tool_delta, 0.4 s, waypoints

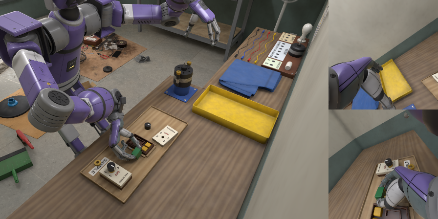R -73 723 549, 77 56 -32, -53 27 -80, 27, tips 15 23 124, 24 65 126, 6 66 125, -10 40 64. L 163 421 884, 0 100 0, -86 0 51, 96, tips 15 12 123, 21 -106 124, 4 -106 125, -13 -107 122. Base. Camera 761, 4 67 74, 100 -5 0

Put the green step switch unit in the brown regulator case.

R508499495500495494485t502522494i498488497m499491497r500500495 L500500500 B500500500
